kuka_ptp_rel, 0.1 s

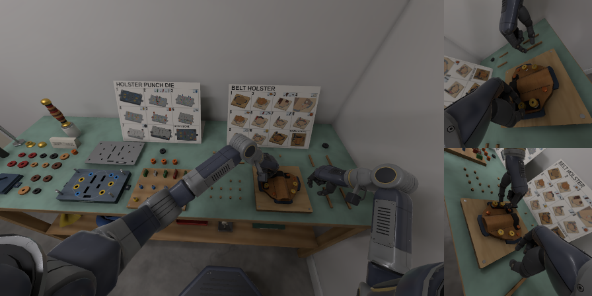R joints 77 29 -52 99 55 -92 -47, 433 -334 71, 0 0 -100, 79 61 0, 12, tips 15 28 124, 15 65 125, 7 43 74, -10 40 66, -22 39 59. L joints -11 45 -42 67 42 -68 -22, 488 -154 50, 0 1 -100, -34 94 1, 3, tips 15 -34 123, 16 -61 124, 7 -44 72, -10 -40 64, -21 -39 58. Torso joints 600. Base. Head 3 48. Camera 112 3 640, 67 4 -74, 5 -100 0

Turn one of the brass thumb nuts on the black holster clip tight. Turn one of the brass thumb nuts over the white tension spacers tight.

R: PTP_REL {A1 0.06, A2 -0.04, A3 0.00, A4 0.07, A5 0.00, A6 -0.04, A7 -0.02}
R: GRIP(11.2)
L: PTP_REL {A1 -1.48, A2 3.48, A3 0.68, A4 -6.85, A5 7.03, A6 -3.20, A7 -13.55}
L: GRIP(0.0)
L: SET_thumb({thumb_x -0.7, thumb_y 5.0, thumb_z 2.7})
L: SET_index({index_x -0.9, index_y -4.4, index_z 3.0})
L: SET_middle({middle_x 0.1, middle_y -0.5, middle_z 1.6})
L: SET_ring({ring_x 0.0, ring_y 0.0, ring_z 1.4})
L: SET_little({little_x -0.7, little_y -0.2, little_z 1.0})
